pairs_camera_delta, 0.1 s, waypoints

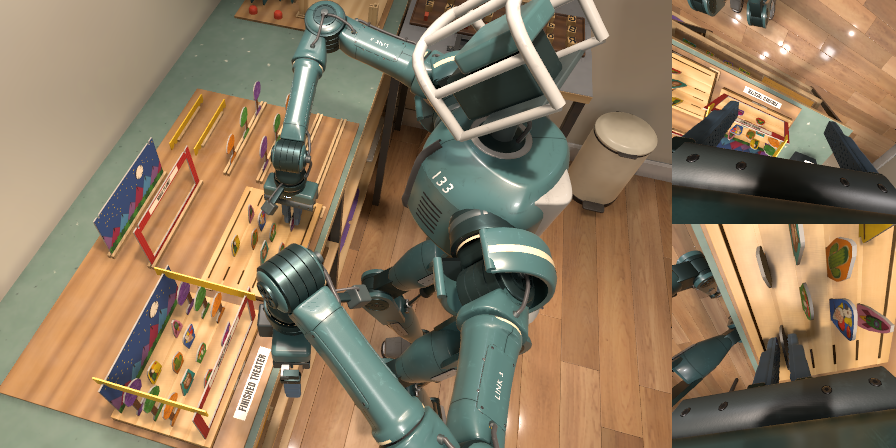R -101 -14 1211, -4 58 81, -96 -24 13, 12. L -58 181 751, -4 58 81, -1 81 -58, 110. Base. Camera 1046, 4 -58 -81

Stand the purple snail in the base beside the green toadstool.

R: position x=+0 y=+0 z=+0 rotation rx=+0.2 ry=+0.1 rz=-0.3 grip=+7 | L: position x=+0 y=+0 z=+0 | base forward=+0 left=+0 turn_left=+0.0
